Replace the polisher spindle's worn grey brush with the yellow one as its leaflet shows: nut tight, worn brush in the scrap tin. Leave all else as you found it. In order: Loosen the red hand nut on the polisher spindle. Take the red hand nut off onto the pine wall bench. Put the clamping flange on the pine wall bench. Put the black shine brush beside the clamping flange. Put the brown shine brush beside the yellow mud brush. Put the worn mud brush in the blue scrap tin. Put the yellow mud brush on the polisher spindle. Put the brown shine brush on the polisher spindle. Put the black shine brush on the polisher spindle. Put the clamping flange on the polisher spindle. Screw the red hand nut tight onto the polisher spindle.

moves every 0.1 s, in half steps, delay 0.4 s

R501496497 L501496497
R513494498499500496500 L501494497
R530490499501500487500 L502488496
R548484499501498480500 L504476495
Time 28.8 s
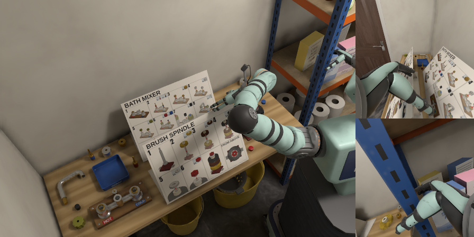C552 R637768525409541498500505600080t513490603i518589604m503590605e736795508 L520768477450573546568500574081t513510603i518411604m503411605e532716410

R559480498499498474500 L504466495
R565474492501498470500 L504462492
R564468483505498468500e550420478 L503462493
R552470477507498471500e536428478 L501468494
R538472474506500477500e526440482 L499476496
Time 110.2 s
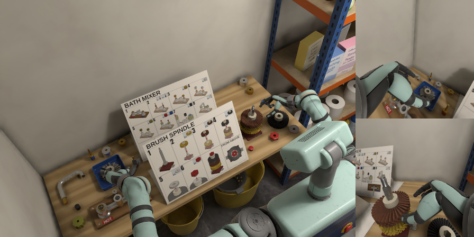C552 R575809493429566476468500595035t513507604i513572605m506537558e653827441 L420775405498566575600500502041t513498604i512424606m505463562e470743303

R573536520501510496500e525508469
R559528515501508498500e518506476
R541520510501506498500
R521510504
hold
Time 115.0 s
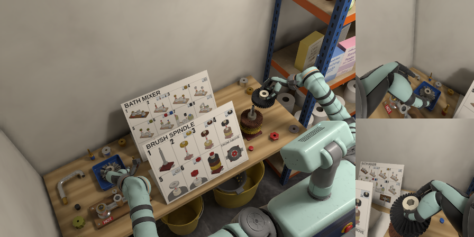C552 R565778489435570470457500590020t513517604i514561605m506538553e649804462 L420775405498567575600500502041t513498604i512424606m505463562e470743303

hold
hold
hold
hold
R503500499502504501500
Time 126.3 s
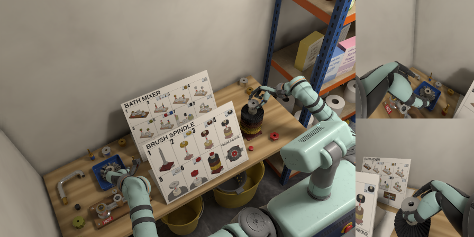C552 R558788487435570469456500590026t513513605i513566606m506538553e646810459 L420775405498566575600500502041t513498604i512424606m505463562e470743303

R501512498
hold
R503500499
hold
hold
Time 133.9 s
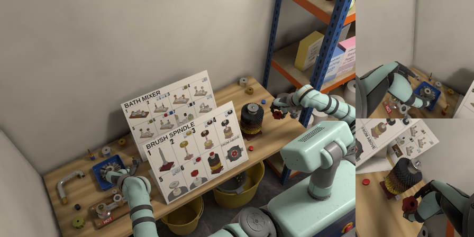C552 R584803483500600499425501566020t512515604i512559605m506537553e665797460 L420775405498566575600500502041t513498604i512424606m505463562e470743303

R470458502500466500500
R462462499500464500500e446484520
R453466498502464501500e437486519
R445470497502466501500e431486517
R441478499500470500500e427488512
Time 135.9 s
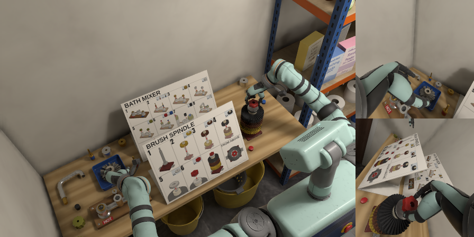C552 R557787487499600500400499503021t512515604i512559605m506538552e633789470 L420775405498566575600500502041t513498604i512424606m505463562e470743303

R503500499498584499500
R503500499500594500500t505520496e508468510
R502500497500596500500
R502500497500596500500
R502500497500598500500e474418514
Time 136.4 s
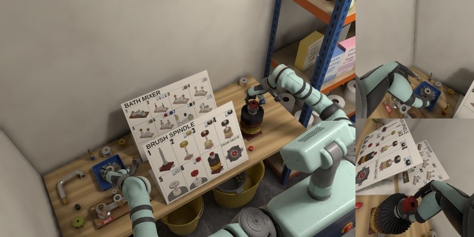C552 R557788487500600499407500537021t510515604i512559605m506538552e635790470 L420775405498566575600500502041t513498604i512424606m505463562e470743303

R501500496500598500500
R499500494500590500500e461382501
R501500496500556500500
R502498497t507518496
R501500496499504502500
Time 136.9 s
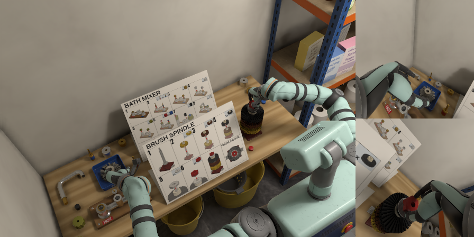C552 R557789487499600499473500596020t510516604i512560605m506538552e634774473 L420775405498567575600500502041t513498604i512424606m505463562e470743303

R501500496
hold
R499500497t504514497i502484496
R503500499498500499500t501505499i501494499e500496500
R505500503t499500500i500501500e503490499
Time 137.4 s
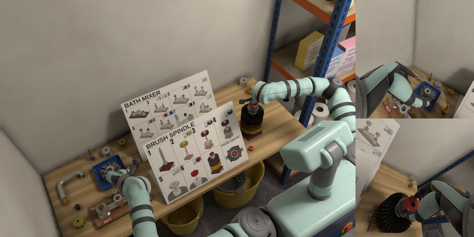C552 R557788487499600500507500600020t511516604i512560605m506538552e629757473 L420775405498566575600500502041t513498604i512424606m505463562e470743303

R504500505t499499500i500502500e503492499
R503498507500500500500t500499500i500502500e498494499
R495498511500498500500t500499500i500503500
R487498516500496500500t501497500i500507500m500500502
R480498527500494500500t503494500i501509500m500499505
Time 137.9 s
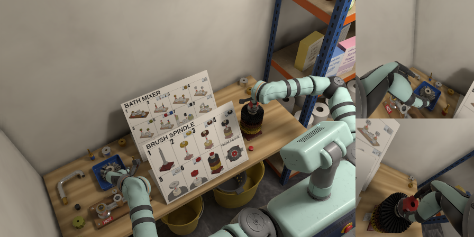C552 R557789487499600499506501600023t511514604i512561605m506538552e630755473 L419775404498566575600500502041t513498604i512424606m505463562e470743303

R479498539502492501500t505497500
R495500544502492501500m500500505
R513500545502492501500t502504500m500500505
R531498533502492501500t499506500
R543498514502492501500t495506501m499499503
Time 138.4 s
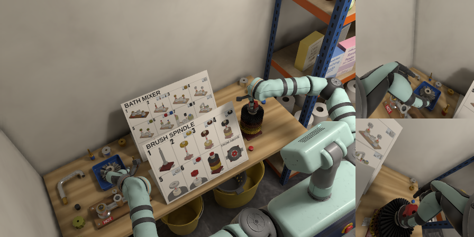C552 R554789492500600499503501600039t511501604i512569605m506537555e627757473 L420775404498566575600500502041t513498604i512424606m505463562e470743303

R545500494502490501500t493504501
R539500473500488500500t491498500m500500501
R521500457500488500500t489492500m500500501
R501500451500490500500t491488499e500506500
R478498457500492500500t496487500
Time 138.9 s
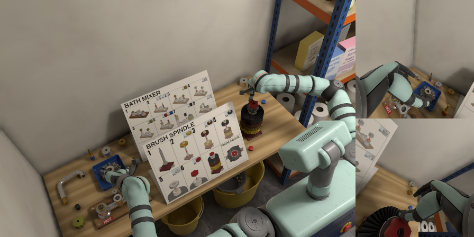C552 R558789501499600500496500600029t522512604i513571605m505537561e632761474 L419775405498567575600500502041t513498604i512424606m505463562e470743303

R462498470500492500500t499489499
R456498490500490500500t504492500
R460498510500492500500t506496500
R472498527500492500500t508501501
R486498539500492500500t507504501
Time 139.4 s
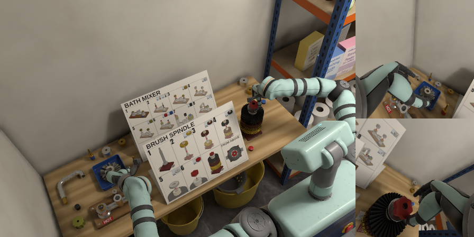C552 R559789491499600500487500599035t505506604i513571605m505536562e636762474 L420775405498566575600500502041t513498604i512424606m505463562e471743303

R507498540502492501500t504507501
R527498535502492501500t500509501
R540498519502490501500t496511501
R547500502502490501500t491508500
R545502482500490500500t489501500
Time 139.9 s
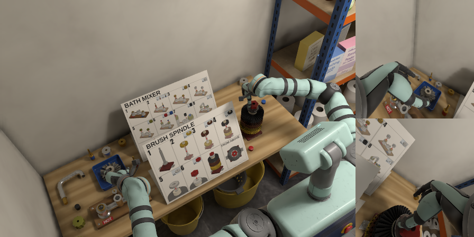C552 R551789497500600499479501598044t519497604i513571605m505536562e629765474 L419775405498566575600500502041t513498604i512424606m505463562e470743303

R534502463500488500500t487493500
R510500452500488500500t489487500e510510499
R486498452501490498500t494485500
R467498464501492498500t498487499
R457498481500492500500t503490500
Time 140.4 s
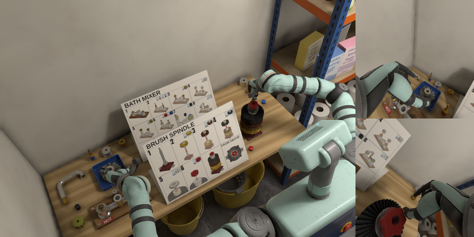C552 R559789498499600499472501596021t516520604i513571605m505536562e637766474 L420775405498567575600500502041t513498604i512424606m505463562e470743303

R459498504500492500500t506495500
R465498520500492500500t509500501
R482498534501492503500t507505501
R500500543501492503500t504508501
R521500538502492501500t500509500
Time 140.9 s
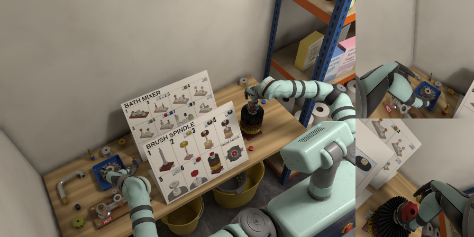C552 R553790490500600500464500593042t504499603i513571605m505536562e635767474 L420775405498566575600500502041t513498604i512424606m505463562e470743303

R537500527502490501500t496510500
R548500508500490500500t491507500
R549500487500490500500t488500500
R537502467502488501500t487492501
R516502453502488501500t490486501
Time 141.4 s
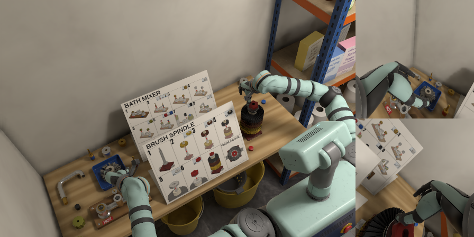C552 R551789499499600499456500590032t524509604i513571605m505536562e634770474 L419776405498566575600500502041t513498604i512424606m505463562e470743303

R493498452500490500500t496485500e493508500
R474498459501492498500t500488500
R461498476500492500500t504491500
R457498496500492500500t507496501
R464498515500492500500t508501501
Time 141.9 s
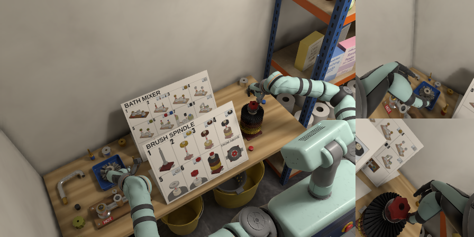C552 R559790493499600500449500586030t507511604i513571605m505536562e641771473 L420775405498566575600501502041t513498604i512424606m505463562e471743303

R475498531500492500500t507505501
R493498539502492501500t503508501
R514500540502492501500t499510500
R532500531502490501500t495511500
R547500516502490501500t491507500
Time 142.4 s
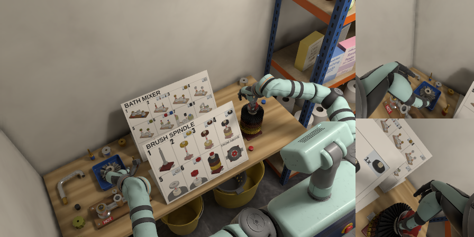C552 R548790491500600499442500582045t513496604i513571605m505536562e633772474 L420775404498566575600500502041t513498604i512424606m505463562e470743303

R549500494500490500500t489500500
R544502474500490500500t488491500
R526502457502490501500t490485500
R505498448502490501500t496484500
R480496453500490500500t499487500
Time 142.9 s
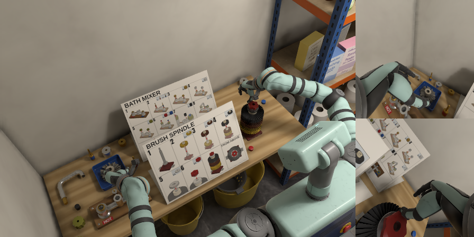C552 R552790498500600500437500577022t521519603i513571605m505536562e636774473 L419775405498567575600500502041t513498604i512424606m505463562e470743303

R463498466498490499500t503492500e466508501
R456498487498492499500t506497501e454512501
R456498505499494502500t509501501e455508499
R463498502501496503500t510507501
R476498493t510513501
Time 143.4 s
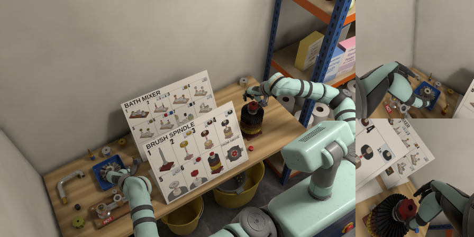C552 R554790488499600500430499571039t504503603i513571605m505536562e641774473 L420775405498566575600500502041t513498604i512424606m505463562e471743303

R508500484t504510501
R545496479500500500500t500505501
R563494491
R560492506t498501500
R537494510
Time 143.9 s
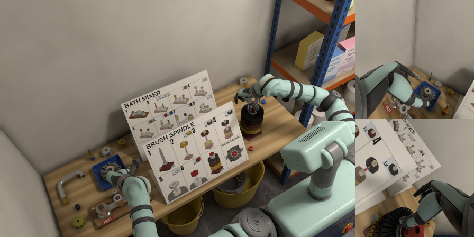C552 R546791487499600500427500568038t514504604i513571605m505536562e632776473 L419775405498567575600500502041t513498604i512424606m505463562e470743303

R514498504498492499500
R502500501498458499500
R500498500501420498500e499540494
R506496499502402501500
R506496499501406503500
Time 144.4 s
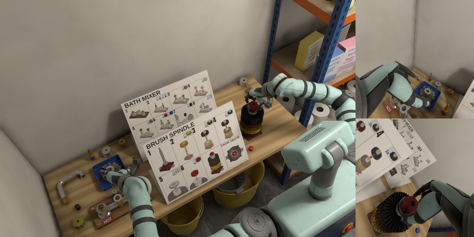C552 R558790487499600499425500566034t513507604i513571605m505536562e644775473 L420775405498566575600500502041t513498604i512424606m505463562e470743303

R503496499501442503500
hold
hold
hold
R503498499501534498500t500503500i500497500e507500500
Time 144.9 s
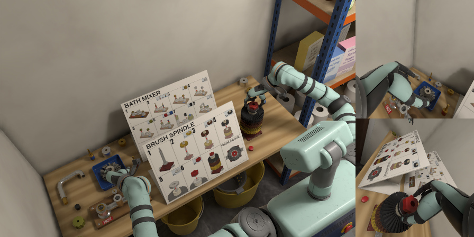C552 R558790487499600499400499499034t513507604i513571605m505536562e642782472 L420775405498566575600500502041t513498604i512424606m505463562e470743303

R504498501501568498500t500505500i500495500
R504498498500580500500t500505500
R502496497501582503500t500505500i500495500e505474503
R501496498502580501500t500504500i500495500
R501496498500574500500t500504500i499500500
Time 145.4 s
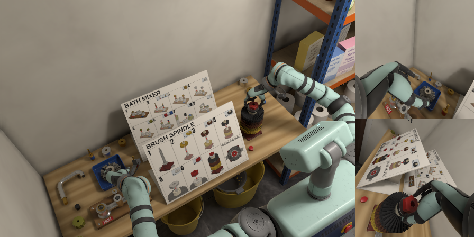C552 R557790487500600500401500516032t513508604i513570605m505536562e642782472 L420775405498567575600500502041t513498604i512424606m505463562e470744303

R503496499499548502500t500504500i500501500
Rt500504500i500502500
R504496498498502499500t500499500i500499500
R504498498498502499500t501514497i502484497m500500499
R503498499500514500500t502528492i503470491m500500497
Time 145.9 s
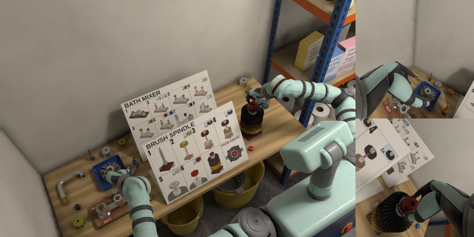C552 R557790487499600500438499578023t513515604i513566605m505536562e643772473 L419775405498566575600500502041t513498604i512424606m505463562e470743303

R503498499500528500500t504538484i505462483
R501496498500534500500i505464484m500500497
R503496499500534500500t506538483i506463483m500500497
R506498499502534501500t508538483e480482501
R504498501502534501500t510538483m500500497
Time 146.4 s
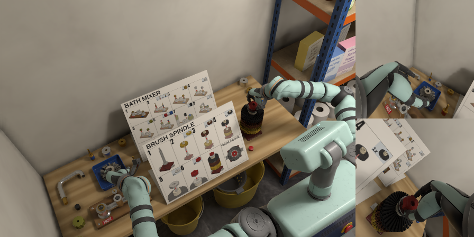C552 R557790487500600500448500585018t511518604i512561605m505536560e641769474 L420775405498566575600500502041t513498604i512424606m505463562e470743303

R504496501500534500500
R506496499500536500500
R507496500500536500500t516537483m500500498
R507496500500534500500
R507496500500534500500t518538483m500500498
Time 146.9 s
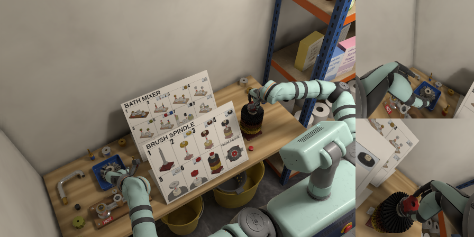C552 R557790487499600501474499597017t505519603i516561605m505537557e637764474 L419775405498566575600500502041t513498604i512424606m505463562e470743303

R507496500500534500500
R507496500500522500500t519538483i502464483m500501499
Rt520538482m500501499
hold
Rt521539482
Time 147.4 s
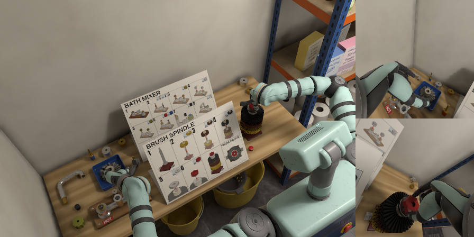C552 R557790487499600501508499600016t503519603i517560605m505537554e630753473 L419775405498566575600500502041t513498604i512424606m505463562e470743303

Rt516530490i501469487
Rt506511499i499490498
R504496498t499500500i500501500
R505496496t500499500
R505498496t500499500i500502500
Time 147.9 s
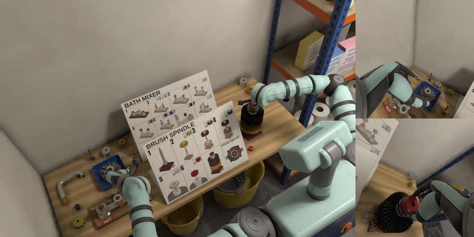C552 R557790487499600501510499599017t505519604i517560605m505538553e630752473 L419775405498566575600500502041t513498604i512424606m505463562e470743303

R504498498498502499500t500498500i500501500
R501498498498496496500t502494499i500505500m500500502
R501498498499472497500t505488500i498512500m500499505e513538506
R504498498500446500500t507489500i497515499m500500505
R506498499499428502500t506493501i496508500m500500505
R504498501499420502500t504498501i497500500m500500505
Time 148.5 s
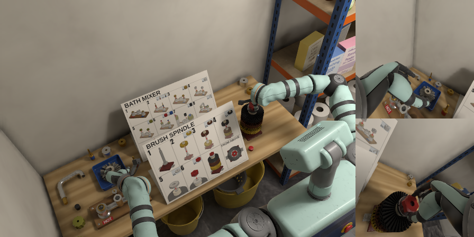C552 R558790487500600501512499599021t503517604i517564606m505538553e630751473 L420775405498566575600500502041t513498604i512424606m505463562e470743303

R504498501500416500500t503500501i499496500
R503498499500416500500e532570492
R503498499502416501500i500498500m500500501
R503498499502416501500
R503498499500418500500
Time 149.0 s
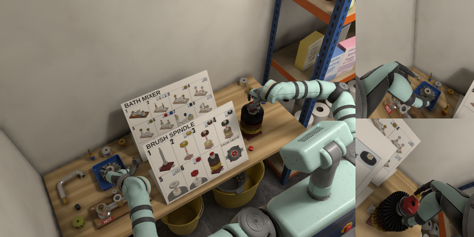C552 R558790487501600500454501589038t511505604i513575606m505537560e640770474 L420775405498566575600500502041t513498604i512424606m505463562e470743303

R503498499500424500500e486530496
R503498499500452500500
R503498499500482500500
hold
hold
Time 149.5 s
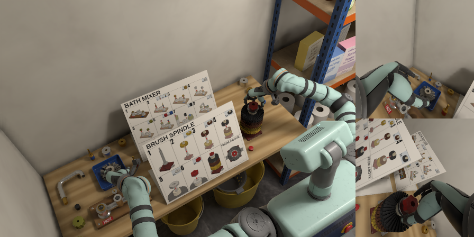C552 R558790487501600500407500536036t512506605i513573606m505537562e644780472 L420775405498566575600500502041t513498604i512424606m505463562e470743303

hold
hold
R503498499500508500500t500503500i499496500
R503496499500516500500
R501496498499512502500i500496500
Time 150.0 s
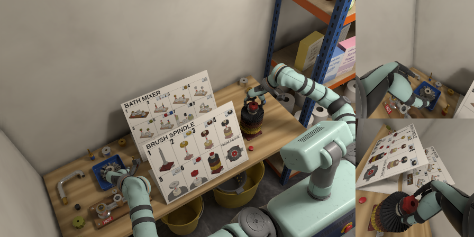C552 R558790487500600500401500515036t512506605i513572606m505537562e642783471 L420775405498566575600500502041t513498604i512424606m505463562e470743303

R501496498t500503500i500496500
R503496499499500502500t500503500i500495500
Rt500503500i500495500
Rt500504500i500495500
Rt500504500i500494500
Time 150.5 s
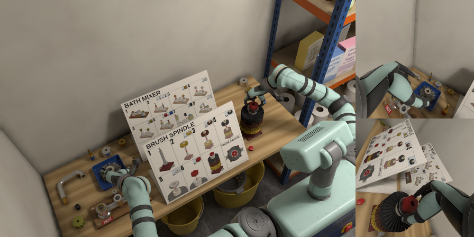C552 R557790487500600500403500523032t512508605i512569606m505537562e643782472 L420775405498566575600500502041t513498604i512424606m505463562e470743303

Rt500504500i500494500
Rt500504500i500499500
R504498498t500505500
R504500498500502500500t500501499i500496499
R503498499500516500500t501515497i502481495m500500499
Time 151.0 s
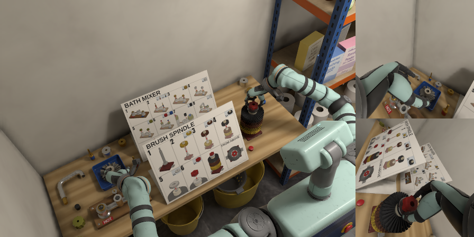C552 R557790487500600500403500523025t513512605i512563606m505537562e643782472 L420775405498566575600500502041t513498604i512424606m505463562e470743303

R503498499500530500500t503528491i505467488m500500497
R504498498500536500500t505538484i507460480
R504496498500538500500t506538484i507462481m500500497
R506496499500538500500m500500497
R504496501500540500500t511538484
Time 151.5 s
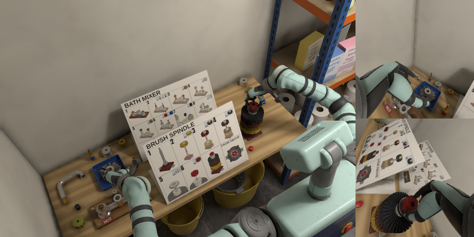C552 R557790487500600499405500531020t512516604i512561605m505537561e643782472 L420775405498566575600500502041t513498604i512424606m505463562e470743303

R506496502500540500500t513537484m500500497
R506496502500540500500t516537484e491484503
R508496503500542500500t519537484m500500498
R508496503500540500500t521537484i504463481m500500498
R509496501501530498500
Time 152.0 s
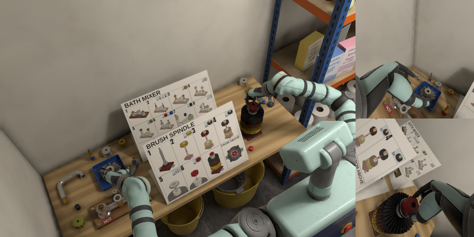C552 R557790486500600499421500562017t503518603i515559605m505537557e644777472 L419775405498566575600500502041t513498604i512424606m505463562e470743303

R509496501501522498500t524538484m500501498
R509496501500518500500
R509496501500518500500t526538483
R509496501499518497500
R509496501499516497500
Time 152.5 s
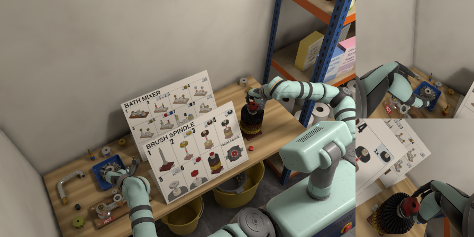C552 R557790486499600500444499583016t500519603i517559605m505537554e641771473 L419775405498566575600500502041t513498604i512424606m505463562e470743303

R509496501500518500500t526538482i504463480
R509496501500518500500
R509496501499518497500
R510496499499518497500
R506496499499498502500
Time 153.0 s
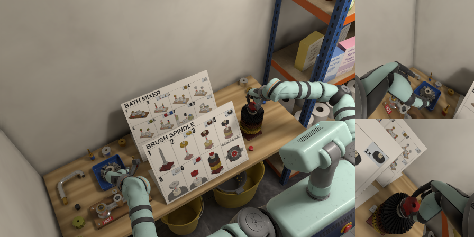C552 R557790487499600500453500588017t500519603i517559605m505538553e640769474 L419775405498566575600500502041t513498604i512424606m505463562e470743303

hold
R506496499500500500500
hold
hold
Rt517529491i502469486
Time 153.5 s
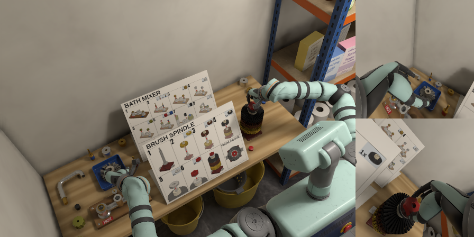C552 R557790487498600500456499590017t501518603i516559605m505538553e640768474 L419775405498566575600500502041t513498604i512424606m505463562e470743303

Rt507509499i500491498
Rt500499500i500501500
Rt501498500
R506494499t501498500i499502500
R506488499t501498500i499502500
R506474499t504493500i499505500m500499502
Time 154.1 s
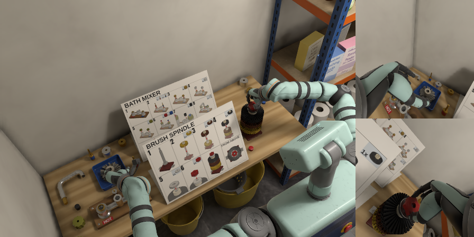C552 R557790487498600500456499590018t500517603i517559605m505538553e640768474 L419775405498566575600500502041t513498604i512424606m505463562e470743303

R507462500499502502500t507489501i498512500m500499505
R523460508498504511500t509487501i497518499
R542466516495508523500t508492501i498511499m500500505
R557482523491510528500t506496501i499503500m500500505
R563494525490510529500i499497500e581534482
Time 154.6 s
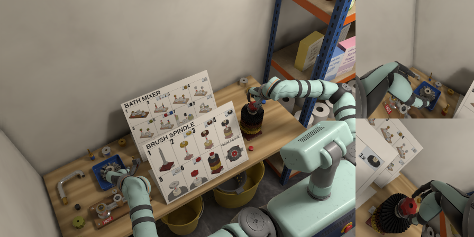C552 R557787487498600500458500591026t502513603i516565606m505537554e639766474 L420775405498566575600500502041t513498604i512424606m505463562e470743303

R563500525491510532500m500500503e581540475
R562502526491512532500
R561504524489512531500t501501500
R559504523489512531500
R561502524491512532500
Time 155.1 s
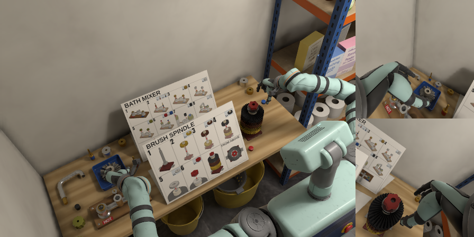C552 R569781492475597494465497594041t512502604i513576605m505537561e655768471 L420775405498566575600500502041t513498604i512424606m505463562e470743303

R561504524492510531500e564530454
R561504524492510531500e554534454
R557504523490510529500
R546504518492510523500
R531502511495508516500
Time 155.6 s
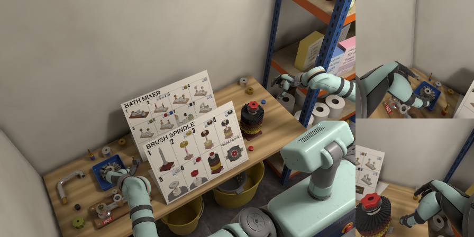C552 R584782499446584490477497597040t513503604i513575605m505537562e677775460 L420775405498566575600500502041t513498604i512424606m505463562e470743303

R517500504499504509500
hold
R501498498
hold
hold
